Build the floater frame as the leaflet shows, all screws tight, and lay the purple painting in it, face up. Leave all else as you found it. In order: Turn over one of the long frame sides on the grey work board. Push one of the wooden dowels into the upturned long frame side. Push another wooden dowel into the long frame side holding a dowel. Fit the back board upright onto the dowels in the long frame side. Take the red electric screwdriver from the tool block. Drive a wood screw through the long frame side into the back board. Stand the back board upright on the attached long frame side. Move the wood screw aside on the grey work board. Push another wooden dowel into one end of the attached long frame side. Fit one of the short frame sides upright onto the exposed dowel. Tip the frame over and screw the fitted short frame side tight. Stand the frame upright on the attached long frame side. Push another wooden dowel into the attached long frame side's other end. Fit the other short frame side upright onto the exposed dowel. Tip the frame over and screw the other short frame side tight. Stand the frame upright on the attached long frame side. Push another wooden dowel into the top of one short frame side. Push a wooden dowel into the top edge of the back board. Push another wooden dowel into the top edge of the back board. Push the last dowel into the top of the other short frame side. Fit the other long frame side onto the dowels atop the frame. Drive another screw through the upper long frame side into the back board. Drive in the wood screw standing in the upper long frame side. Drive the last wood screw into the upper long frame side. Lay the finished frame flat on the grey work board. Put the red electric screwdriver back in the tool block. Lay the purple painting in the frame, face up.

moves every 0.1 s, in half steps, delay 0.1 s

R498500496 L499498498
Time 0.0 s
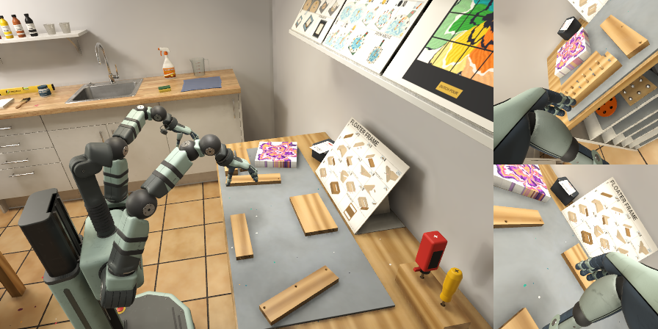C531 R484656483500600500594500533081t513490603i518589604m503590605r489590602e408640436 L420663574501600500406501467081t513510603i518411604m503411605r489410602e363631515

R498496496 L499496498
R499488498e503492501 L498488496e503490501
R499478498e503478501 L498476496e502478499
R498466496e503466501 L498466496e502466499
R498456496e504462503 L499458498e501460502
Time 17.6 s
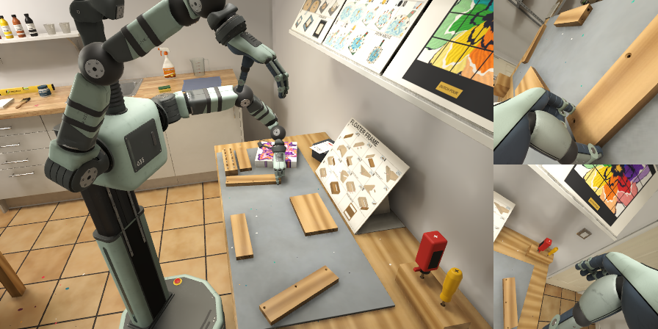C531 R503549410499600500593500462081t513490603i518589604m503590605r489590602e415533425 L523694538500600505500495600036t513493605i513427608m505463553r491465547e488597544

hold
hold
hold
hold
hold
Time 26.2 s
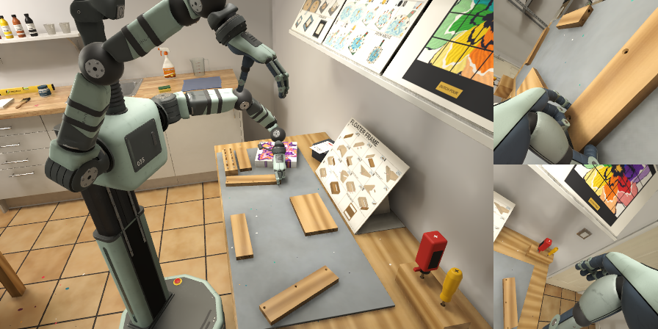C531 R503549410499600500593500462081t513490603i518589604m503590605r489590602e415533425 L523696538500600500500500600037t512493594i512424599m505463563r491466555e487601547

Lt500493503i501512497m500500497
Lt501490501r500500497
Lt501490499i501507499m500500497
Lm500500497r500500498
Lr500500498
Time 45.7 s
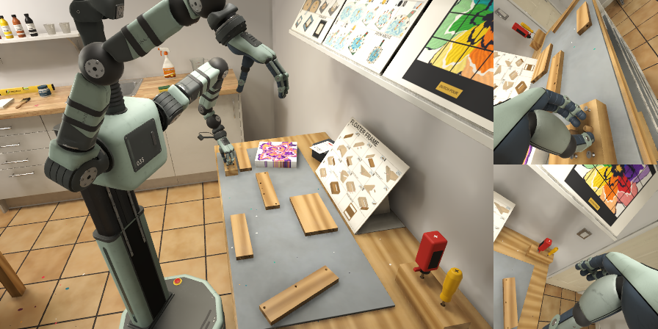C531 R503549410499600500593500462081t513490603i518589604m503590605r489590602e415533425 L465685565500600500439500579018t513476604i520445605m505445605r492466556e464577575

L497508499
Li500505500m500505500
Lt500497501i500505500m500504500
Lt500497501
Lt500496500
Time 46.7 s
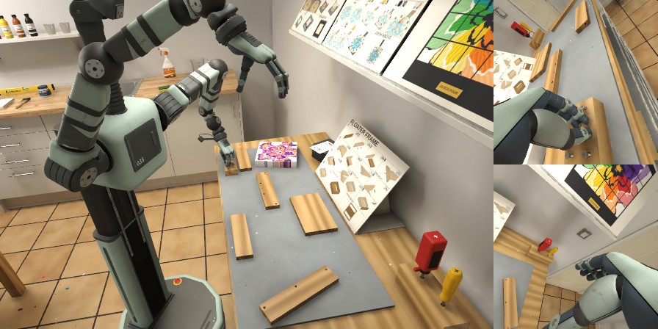C531 R503549410499600500593500462081t513490603i518589604m503590605r489590602e415533425 L465687565500600500439500579003t513469605i520453605m506453605r492466555e464578576

Lm499500500
hold
Lt500499499
hold
L497494499
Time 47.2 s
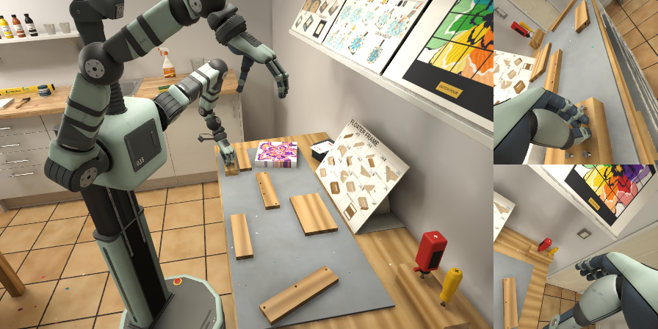C531 R503549410499600500593500462081t513490603i518589604m503590605r489590602e415533425 L465687565500600500439500579003t512469605i520453605m505453606r492466556e464578576

L497490499
L497484499
L497478499
L499470498t500499500
L498460496
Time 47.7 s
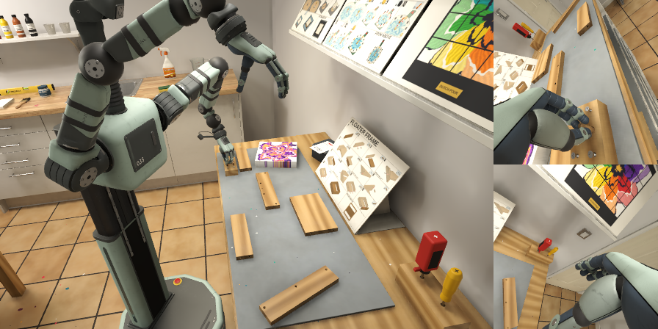C531 R503549410499600500593500462081t513490603i518589604m503590605r489590602e415533425 L465683566500600500439500579003t512469604i520453605m505453606r492466556e464576574

L497458499
L497462499
L497476499t501499500i501500500
L497488499
hold
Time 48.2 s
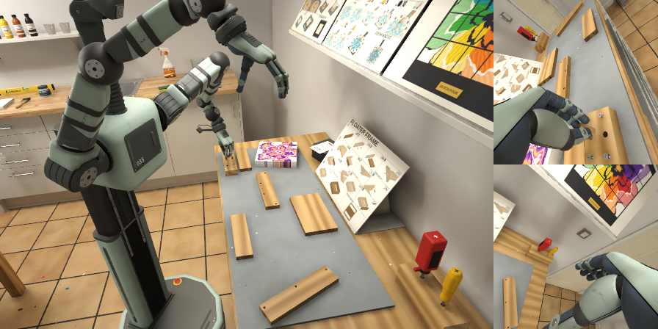C531 R503549410499600500593500462081t513490603i518589604m503590605r489590602e415533425 L465675565500600500439500579003t513468605i520453605m505453606r492466556e467570570

Li499500500
Li499500500
L509500486500502500500
L525500471500506500500
L544500456500508500500
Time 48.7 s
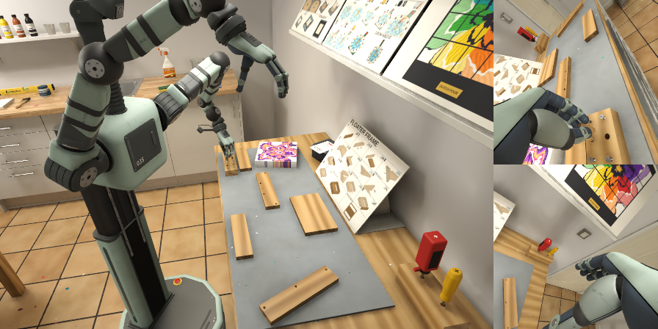C531 R503549410499600500593500462081t513490603i518589604m503590605r489590602e415533425 L467675564500600500440500580003t513468605i520453606m505453606r492466556e467570569

L557500446502510499500t500499499
L563500439500512500500m501501499
L563500439500514500500
L563500439500514500500
L563500441500512500500t499499500i500501499
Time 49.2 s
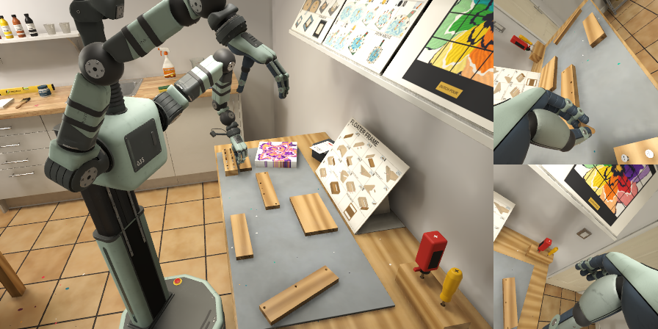C531 R503549410499600500592500462081t513490603i518589604m503590605r489590602e415533425 L482676549500600500448500586003t513468604i520453606m506453605r492466556e473566560

L563500439500512500500
L563500439500512500500
L561504440502512499500
L558508444502514499500t500499500
L542518459m499500500
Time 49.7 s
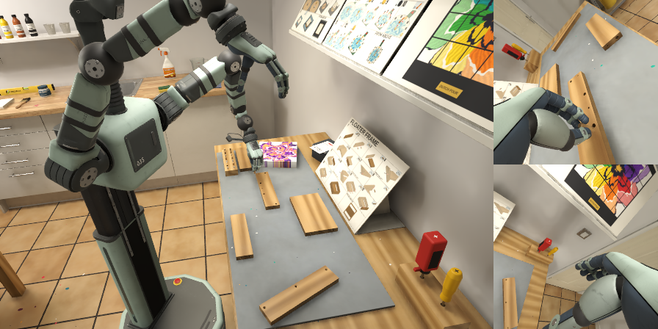C531 R503549410499600500593500462081t513490603i518589604m503590605r489590602e415533425 L499677533500600501458499591003t512468604i520453605m506453605r492466556e479565549

L521528480
L503530494499500498500
L497524499
L496514500i500500501m500501501
hold
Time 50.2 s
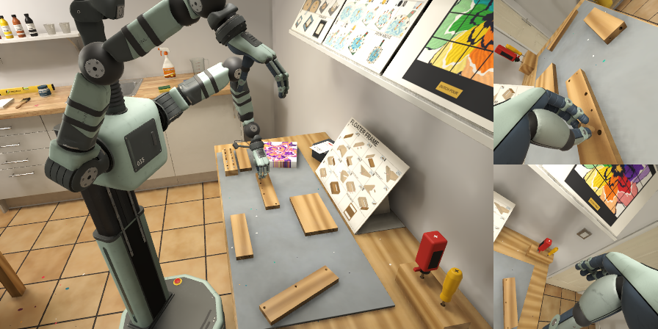C531 R503549411499600500593500462081t513490603i518589604m503590605r489590602e415533425 L504684529500600500461500592003t512468604i520453605m505453605r492466556e482571546

hold
hold
hold
L497502499m500500499
L496506500498502501500
